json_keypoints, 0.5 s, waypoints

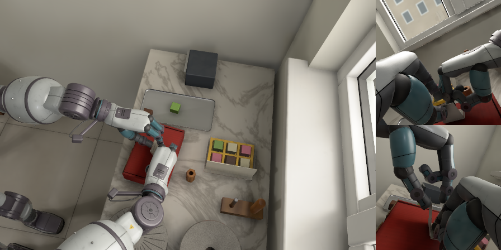R 618 378 871, -15 55 -82, 19 83 53, 0, tips 30 54 100, 26 60 154, 9 55 93. L 587 385 925, 51 1 -86, -83 -25 -50, 5, tips 22 -39 153, 24 -75 155, 9 -54 93. Base. Camera 767 41 1792, -10 45 -89, 95 31 5
{"right": {"points": [635.9, 311.7, 969.3, 616.5, 369.8, 865.6, 620.2, 386.4, 876.1], "thumb": [30.1, 54.3, 99.9], "index": [25.8, 59.7, 153.7], "middle": [8.7, 54.5, 93.1]}, "left": {"points": [525.2, 384.0, 1028.2, 576.5, 382.2, 918.9, 597.5, 388.5, 931.6], "thumb": [21.9, -39.0, 153.1], "index": [23.6, -75.3, 155.2], "middle": [8.6, -54.2, 92.7]}, "base": [0.0, 0.0, 0.000]}

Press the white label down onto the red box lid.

{"right": {"points": [635.8, 311.3, 963.4, 616.5, 368.6, 859.3, 620.3, 385.3, 869.7], "thumb": [30.1, 55.0, 100.0], "index": [26.5, 54.6, 152.2], "middle": [8.7, 54.5, 93.0]}, "left": {"points": [523.1, 383.8, 1031.7, 576.0, 382.5, 923.5, 593.4, 387.7, 934.0], "thumb": [22.6, -43.3, 151.8], "index": [23.5, -75.2, 155.2], "middle": [8.6, -53.6, 92.0]}}
